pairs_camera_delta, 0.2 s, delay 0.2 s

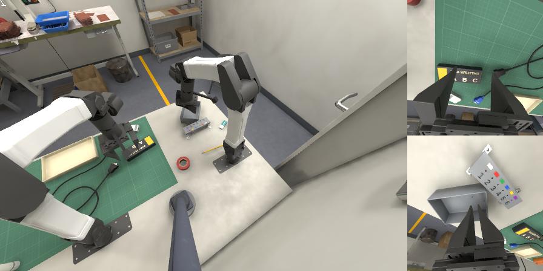R -47 -130 734, -13 51 85, -6 85 -52, 12. L -309 76 571, 0 59 81, -82 47 -34, 75. Camera 632, 0 -54 -84

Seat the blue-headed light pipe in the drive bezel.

R: position x=-16 y=-6 z=+12 rotation rx=-2.2 ry=-14.4 rz=-18.4 grip=+1 | L: position x=+0 y=+0 z=+0 rotation rx=+0.0 ry=+0.0 rz=+0.0
